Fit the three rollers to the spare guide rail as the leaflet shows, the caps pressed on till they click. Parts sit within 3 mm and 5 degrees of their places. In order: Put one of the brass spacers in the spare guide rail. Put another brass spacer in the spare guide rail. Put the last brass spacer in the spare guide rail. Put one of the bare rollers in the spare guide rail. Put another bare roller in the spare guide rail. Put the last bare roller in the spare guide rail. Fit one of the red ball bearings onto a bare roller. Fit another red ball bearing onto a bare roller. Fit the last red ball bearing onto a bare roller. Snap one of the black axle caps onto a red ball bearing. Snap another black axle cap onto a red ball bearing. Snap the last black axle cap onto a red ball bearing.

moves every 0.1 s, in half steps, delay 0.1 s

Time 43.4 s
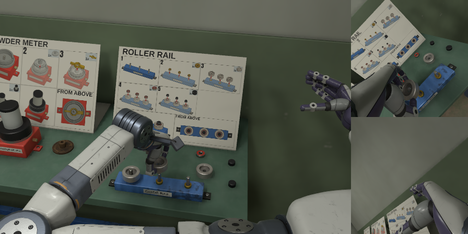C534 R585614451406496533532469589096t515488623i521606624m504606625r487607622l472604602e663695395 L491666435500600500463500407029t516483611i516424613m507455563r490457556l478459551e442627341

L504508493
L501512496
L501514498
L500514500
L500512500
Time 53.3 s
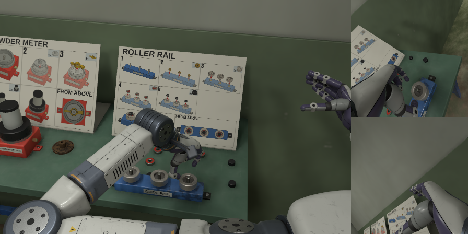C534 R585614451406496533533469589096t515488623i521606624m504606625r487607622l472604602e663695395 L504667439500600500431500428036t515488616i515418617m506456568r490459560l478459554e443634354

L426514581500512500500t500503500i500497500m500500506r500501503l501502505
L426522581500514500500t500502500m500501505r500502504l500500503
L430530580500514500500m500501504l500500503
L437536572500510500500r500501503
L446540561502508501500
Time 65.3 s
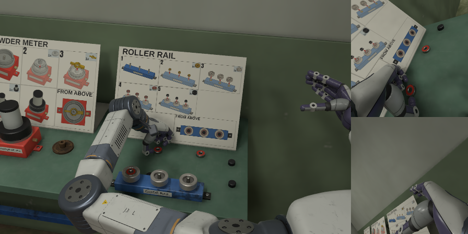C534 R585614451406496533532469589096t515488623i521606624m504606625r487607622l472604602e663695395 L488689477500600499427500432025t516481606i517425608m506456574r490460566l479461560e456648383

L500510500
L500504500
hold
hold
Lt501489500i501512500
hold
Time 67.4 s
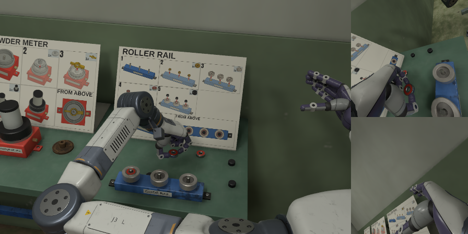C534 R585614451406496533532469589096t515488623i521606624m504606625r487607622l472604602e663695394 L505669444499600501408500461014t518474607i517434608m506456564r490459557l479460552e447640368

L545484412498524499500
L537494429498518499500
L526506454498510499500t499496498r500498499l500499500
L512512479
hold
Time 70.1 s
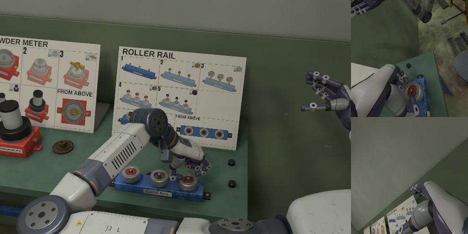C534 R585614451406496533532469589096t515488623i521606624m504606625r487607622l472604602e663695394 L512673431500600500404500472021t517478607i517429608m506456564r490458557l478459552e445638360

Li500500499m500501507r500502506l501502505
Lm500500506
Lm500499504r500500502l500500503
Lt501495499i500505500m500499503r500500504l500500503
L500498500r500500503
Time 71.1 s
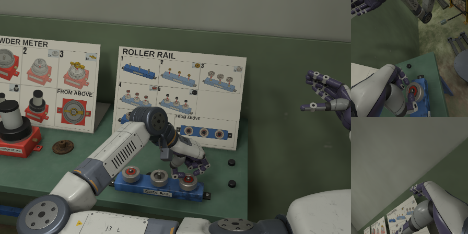C534 R585614451406496533532469589096t515488623i521606624m504606625r487607622l472604602e663695394 L512673431500600500404500472010t517472606i518437608m506456574r490460566l478461559e445639360

L500512500
L500512500t500500499i500502499
L500510500t501498498i501505498m500500497r500500498l501500498
L499508502t500501500i500501500m500500499r500499500l501500500
Lt500498500i500502500m500500499r500500499l500500499
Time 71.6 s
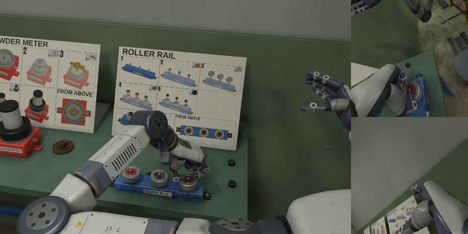C534 R585614451406496533532469589096t515488623i521606624m504606625r487607622l472604602e663695394 L512675431500600500404500472005t518469605i518440607m506456573r490460565l479461559e445639359

Lt500500501i500497501m500500502r500500501l500500501
Lt500499501
Li499497501
L500500500t499506500i498491501
L500498500t498515500i497483500
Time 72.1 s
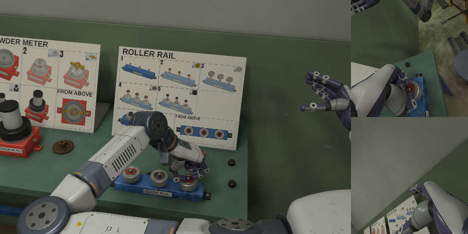C534 R585614451406496533532469589096t515488623i521606624m504606625r487607622l472604602e663695394 L511676431500600500404500472011t517471606i517434608m506456574r490460566l479461559e445639359

L502490501t499513500i498483500
L504472514500504500500t499507500i498487499
L510458532500508500500t500501500i500499500e513502547
L518466562500516500500i500505500
L523484587500524500500i501506500
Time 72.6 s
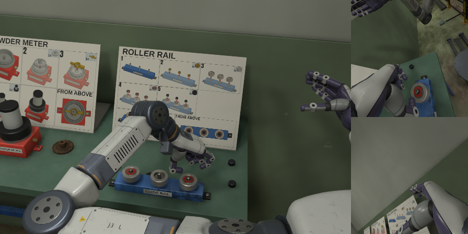C534 R585614451406496533533469589096t515488623i521606624m504606625r487607622l472604602e662695395 L514668441500600500402501480026t516481606i516423608m506456574r490460566l479461559e448640369

L527506599499528502500
L528516600499530502500
L528526597502530501500
L525534594502528501500
L523544582502524501500
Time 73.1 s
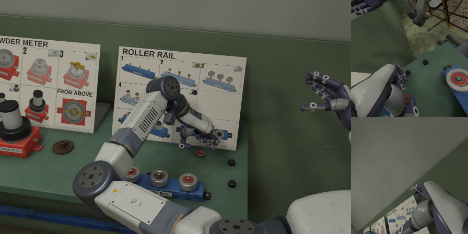C534 R585614451406496533533469589096t515488623i521606624m504606625r487607622l472604602e662695395 L520673464500600500400500504025t516481606i517425607m506456574r490460566l479461559e466646397

L519550568502520501500
L510544540502512501500
L504536517502506501500e517504511
L499520502
hold
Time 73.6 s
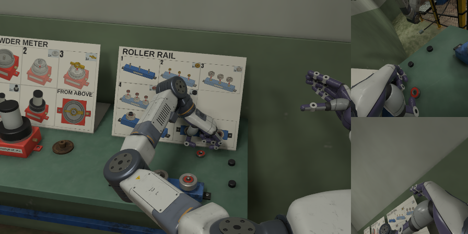C534 R585614451406496533533469589096t515488623i521606624m504606625r487607622l472604602e663695395 L523683474500600500401500515025t516481606i517425607m506456574r490460566l479461559e475648405

hold
hold
L500514500
L500528500
L498532499
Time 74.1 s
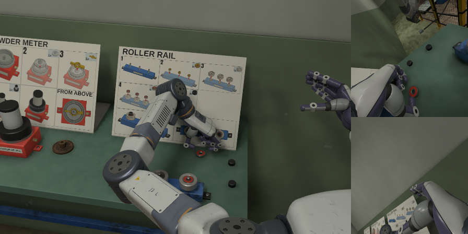C534 R585614451406496533532469589096t515488623i521606624m504606625r487607622l472604602e663695394 L523687474500600500401500514025t516481606i517425607m506456574r490460566l479461559e475649405

L500526500
L499516502
L500510500
hold
hold
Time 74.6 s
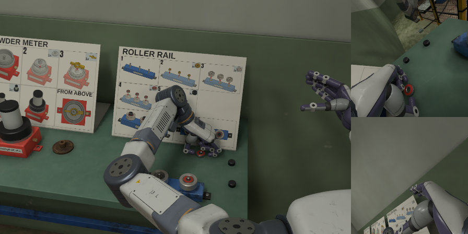C534 R585614451406496533532469589096t515488623i521606624m504606625r487607622l472604602e663695394 L523690474500600500401500514025t516481606i517426607m506456574r490460566l479461559e475651404

Li500501500
Lt500497500i500503500m500500498r500500498l500500499
Lt500496499i500504499m500500497r500500497l500500497
Lt501495499i501505499m500500497l501500497
Lt501495499i501505499m500500497r500500497
L500494500m500500497r500500497l501499498
L500482500t500496500i500504500m500500497l500500498
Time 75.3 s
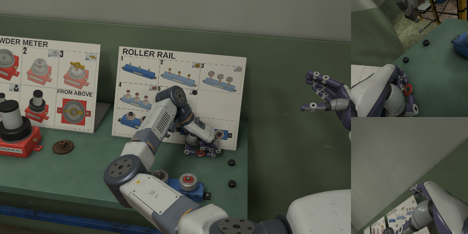C534 R585614451406496533532469589096t515488623i521606624m504606625r487607622l472604602e663695394 L523690474500600500401500514016t517475605i518432606m506456570r490460562l479461556e475651404

L494466492500496500500t500496500i500504500m500500497r500500497l500500498
L481452476500488500500t500496499i500504499m500500497l500500498
L464444456501480498500t501495498i501505499m500500497r500499497l500499498
L448444438500470497500t501494498i501506499m500500497l500499498
L440452426498466499500l500499498e417476409
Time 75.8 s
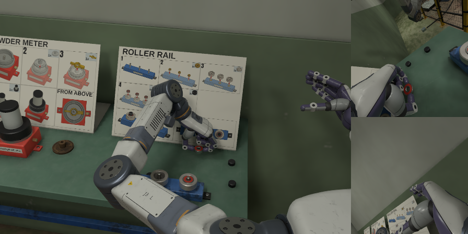C534 R585614451406496533532469589096t515488623i521606624m504606625r487607622l472604602e663695394 L516678465500600500400500500014t517474606i518433607m506456565r490459558l479459553e464648395

L438460422500464500500m500499498r500499499
L435464419500462500500l500499499
L436470417498464499500r499499499
L436476420498468499500
L438482424498472499500
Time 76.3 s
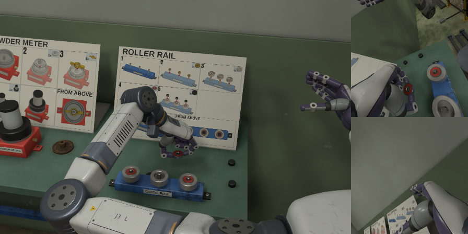C534 R585614451406496533532469589096t515488623i521606624m504606625r487607622l472604602e663695395 L500670446500600501404500470014t517474606i518433607m506455563r490458556l478458551e446639366

L451494440498480499500r500499499
L471506463500488500500
L486512483
hold
hold
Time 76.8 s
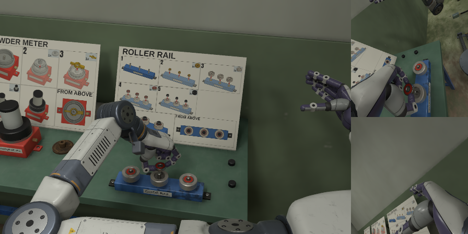C534 R585614451406496533532469589096t515488623i521606624m504606625r487607622l472604602e663695395 L492670435500600501409500458014t517474607i518433607m506455563r490457556l478458551e443634351

hold
L500500500
L500502500
L498510499
L498516499
L498518499
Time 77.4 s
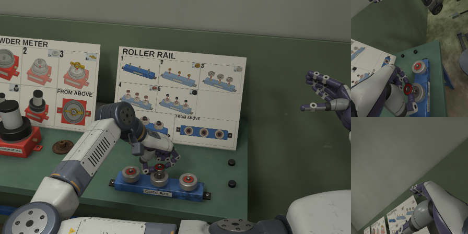C534 R585614451406496533532469589096t515488623i521606624m504606625r487607622l472604602e663695395 L491671434500600500409500458014t517474607i518433607m506455563r490457556l478458551e443634351

L498516499
L500512500
L500510500
L500510500
L500510500
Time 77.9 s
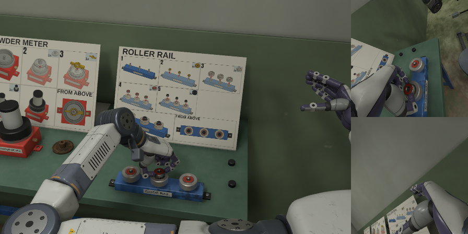C534 R585614451406496533532469589096t515488623i521606624m504606625r487607622l472604602e663695395 L491675434500600500409500458014t517474607i518433607m506455563r490457556l478458551e443634350

hold
hold
hold
Lt500497499i500503499
L500498500t500500499i500501500
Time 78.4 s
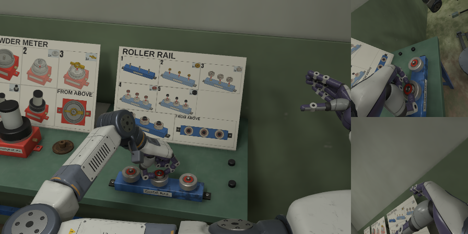C534 R585614451406496533532469589096t515488623i521606624m504606625r487607622l472604602e663695395 L491676434500600500409500458014t517474607i518433607m506455563r490457556l478458551e443634350

L502496501t500502500i500498500
L500492503t500504501i500497500
L500486503t500503501
L500484500t500502500i500498500m500500501r500500501l500500501
L500490500m500501505r500500503l501502503
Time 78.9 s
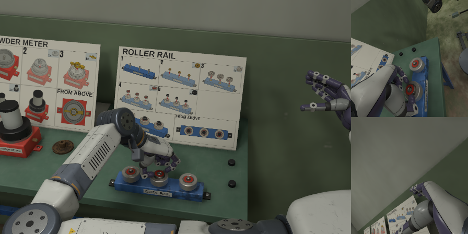C534 R585614451406496533532469589096t515488623i521606624m504606625r487607622l472604602e663695395 L491673435500600500409500458019t517477607i517430608m506455563r490457556l478458551e443634351

L500496500m500502507r500503505l500501503
Lm500501507r500502506l501502505
Lm500500506r500501503l500501503
Lr500500502
L500498500t500495500i500505500m500500503r500500504l500500504
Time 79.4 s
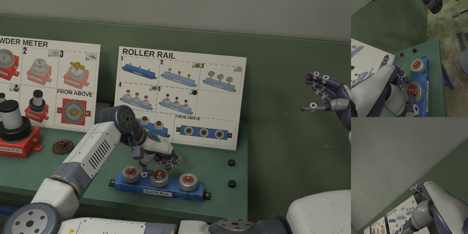C534 R585614451406496533532469589096t515488623i521606624m504606625r487607622l472604602e663695395 L491673435500600500409500458019t517478607i517430608m506457572r490460562l478461556e443634351

hold
L500498500i500505500m500500501
L500500500t500497500i500505500
L500504500
L500508500t500498500
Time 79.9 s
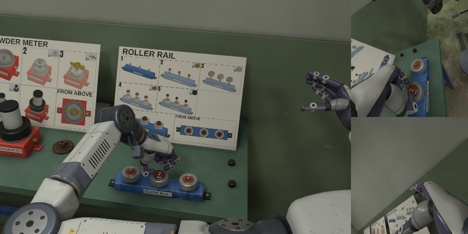C534 R585614451406496533532469589096t515488623i521606624m504606625r487607622l472604602e663695395 L491672435500600500409500458010t517472607i518436608m506457574r490460566l478460560e443634351

L500512500t500497500i500501500
L500512500t500499500
L500510500t501499499i501503499m500500499r500500499l501500499
L500510500t500499500i500501500m500499500r500501500
L500508500t500499500i500499500r500500501
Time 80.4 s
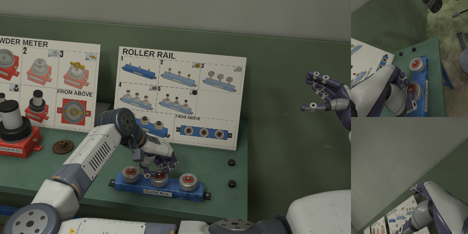C534 R585614451406496533532469589096t515488623i521606624m504606625r487607622l472604602e663695395 L491675435500600500409500458006t518469606i518439607m506457574r490460566l479461559e443634351

Lr500500501
hold
hold
L500498500t499508499i498490500
L500490500t500511500i498488500
L503468503t500509501
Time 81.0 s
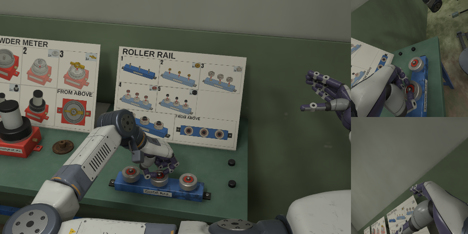C534 R585614451406496533532469589096t515488623i521606624m504606625r487607622l472604602e663695395 L491675435500600500409500458013t517472606i517433608m506456574r490460566l479460559e443634351

L513450506500498500500t500502500i500499500
L543458523500494500500t500499500
L573480541498490499500
L588498548498486499500i500501500e519522574
L589508549500484500500
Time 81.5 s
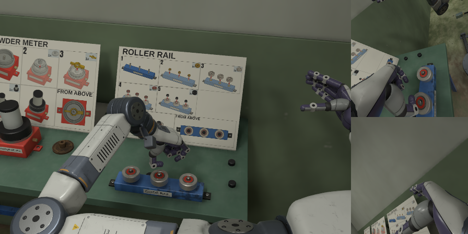C534 R585614451406496533533469589096t515488623i521606624m504606625r487607622l472604602e662695395 L504667442501600499412500452020t517477606i517429607m506456574r490460566l479460559e445638363

L591512548502484501500
L588516545500484500500
L588518545500482500500
L588520548503482500500
L586526547503484500500
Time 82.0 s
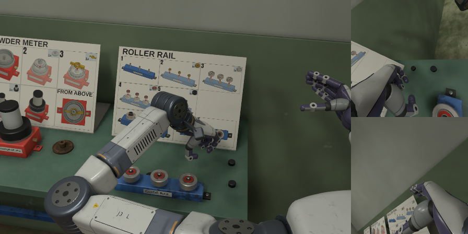C534 R585614451406496533533469589096t515488623i521606624m504606625r487607622l472604602e662695395 L528672454500600499421500439019t517477606i517429607m506456574r490460566l479460559e455644383

L583530544500486500500
L576534540500488500500
L563536534503490500500
L540536521503494500500
L516530509500496500500
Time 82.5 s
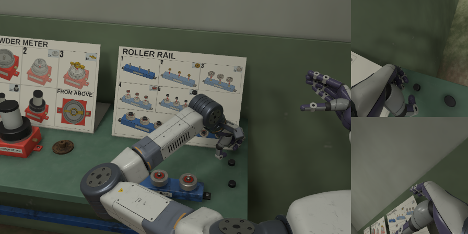C534 R585614451406496533533469589096t515488623i521606624m504606625r487607622l472604602e662695395 L546681464500600500427500431019t517477606i517429607m506456574r490460566l479460559e466650396

L504518501
hold
L500500500
hold
hold
L499514502
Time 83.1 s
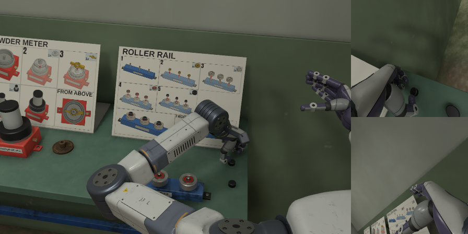C534 R585614451406496533533469589096t515488623i521606624m504606625r487607622l472604602e663695395 L546683464500600499428500431019t517477606i517429607m506456574r490460566l479460559e467652396

L499528502501500498500
L499532502
L498526499
L500518500e498502496
L500510500e498496499
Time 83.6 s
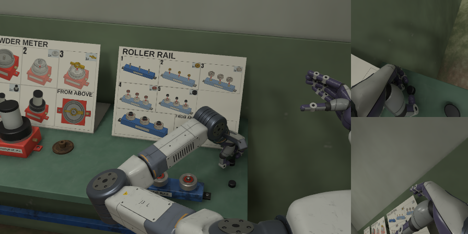C534 R585614451406496533532469589096t515488623i521606624m504606625r487607622l472604602e663695395 L546689464501600500428500431019t517477606i517429607m506456574r490460566l479460559e467654395

hold
hold
hold
Lt500496500i500505500
hold
Li500505500
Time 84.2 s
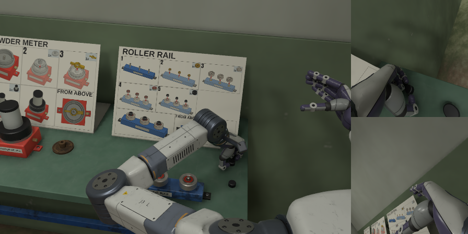C534 R585614451406496533532469589096t515488623i521606624m504606625r487607622l472604602e663695394 L546690465501600500428500431015t517474606i517433608m506456574r490460566l479460559e467654395

Lt500498500i500505500
Lt500498500i500505500
Lt501498500i501505500
Lt501497500i501505500
Lt500498499i500502499r500500499
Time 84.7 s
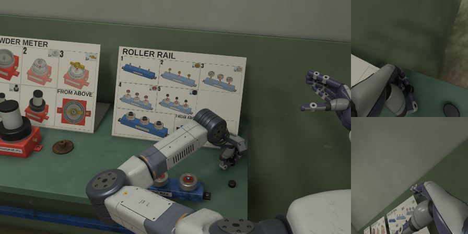C534 R585614451406496533532469589096t515488623i521606624m504606625r487607622l472604602e663695394 L546690465501600500428500431009t518472607i518438608m506456574r490460566l479460559e467654395

Lt500493497i501507496m500500497r500500497l500500498
Lt501487494i502512493
L500496500i503513492m500500497r500500497l500500497
L500484500t501485493i503515492m500500497r500500497
L492468494m500500497r500500497l501499498
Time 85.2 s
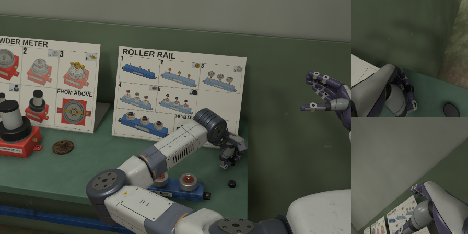C534 R585614451406496533532469589096t515488623i521606624m504606625r487607622l472604602e663695394 L546687464501600500428500431008t518470607i518438608m506456570r490460562l479460556e466653395

L480452480m500500497r500500497l501499498
L463446463i503516491m500500497r500500497l500499498
L445446448500498500500
L432452438m500500497r500499497l500500498
L427458431
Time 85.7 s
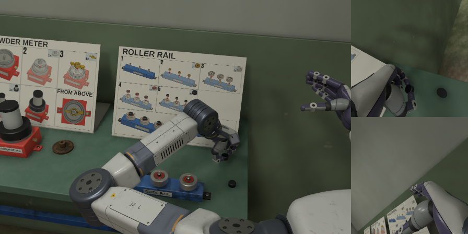C534 R585614451406496533532469589096t515488623i521606624m504606625r487607622l472604602e663695394 L533674452500600501429501430008t518470607i518438608m507456565r490460558l479459553e457646385

L427466431499498502500m500500497l500499498
L426470430
L427476431m500499498r499499499
L431482433498500499500
L446494449
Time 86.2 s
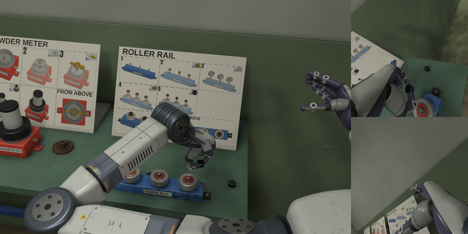C534 R585614451406496533532469589096t515488623i521606624m504606625r487607622l472604602e663695394 L516668436500600501429501429008t518470607i518438608m507455563r490459556l478458551e444637360

L466508469r500498499
L485514487
hold
hold
hold
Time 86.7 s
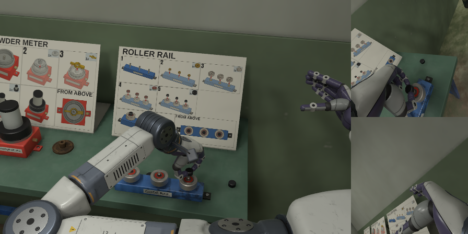C534 R585614451406496533532469589096t515488623i521606624m504606625r487607622l472604602e663695394 L511670432500600500429500429008t518470607i518438608m506455562r490457556l478458551e443634352

L500508500499498502500
L499516502
L499518502500500500500
L499514502
L500512500
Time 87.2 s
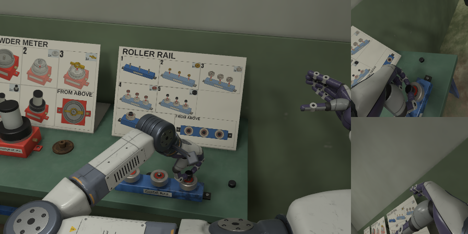C534 R585614451406496533532469589096t515488623i521606624m504606625r487607622l472604602e663695394 L511673432500600500430500429008t518470607i518438608m506455562r490457556l478458551e443634352

L500512500
L500510500
L500510500
L500510500
L500512500
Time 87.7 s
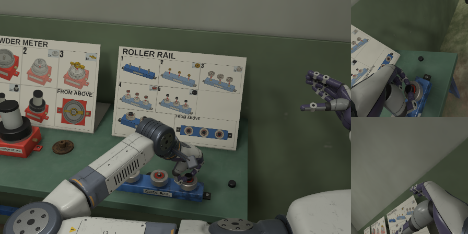C534 R585614451406496533532469589096t515488623i521606624m504606625r487607622l472604602e663695394 L511675432500600501430500429008t518470607i518438608m506455562r490457556l478458551e443634351

L500514500
L500516500
hold
L500516500
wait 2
L500510500t500493497i501509496
L500506500t500500501i500501500
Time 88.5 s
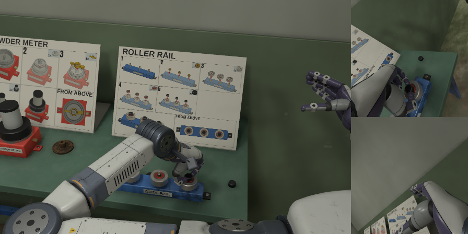C534 R585614451406496533533469589096t515488623i521606624m504606625r487607622l472604602e663695394 L511675432500600501430501429009t518470607i518438608m506455562r490457556l478458551e443634351

L500504500t500502500i500498500
L500498500t500505501i500496500
L500472500t499508501i499491500m500501503r500501502l500501501
L506450502m500501506r500503503l500500503
L536462510t499502499i499496500r500502506l500501504
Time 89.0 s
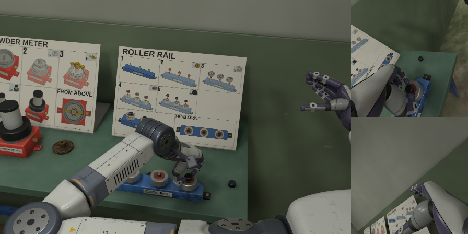C534 R585614451406496533532469589096t515488623i521606624m504606625r487607622l472604602e663695395 L511670432500600500430500429020t517478608i517430608m506456565r490458557l478459552e443634352

L570490520m500500506r500501504e518522575
L586512528500498500500m500500506l501502505e526530590
L590522529r500500502l501502503e533536591
L590528526r500500502l501501503
L584530524m500500501r500500502
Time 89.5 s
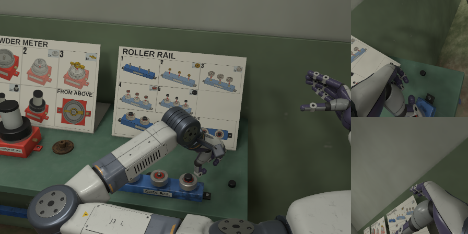C534 R585614451406496533533469589096t515488623i521606624m504606625r487607622l472604602e662695395 L532672438500600500430500428019t516477607i517429608m506456573r490460563l479461558e450642374

L570540520r500500502
L551544514r500500502l500500501
L526540506r500500502
L507532501
L498518499
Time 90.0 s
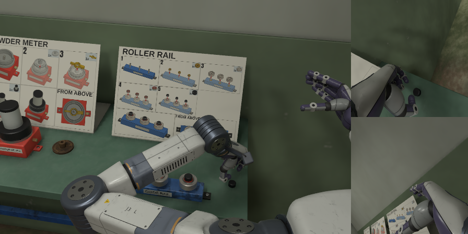C534 R585614451406496533533469589096t515488623i521606624m504606625r487607622l472604602e663695395 L544681441500600500430500428019t516477607i517429608m506456574r490460565l479461560e456649383

hold
L500500500500498500500
hold
hold
hold
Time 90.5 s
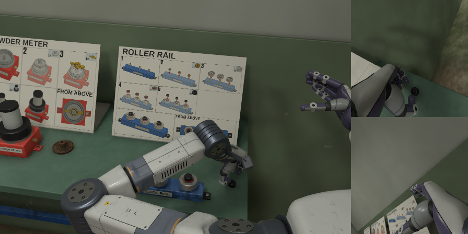C534 R585614451406496533532469589096t515488623i521606624m504606625r487607622l472604602e663695395 L543683441500600500431500427019t516477607i517429608m506456574r490460566l479461560e456650383

L502514501
L502528501
L500532500
L498526499
L500518500
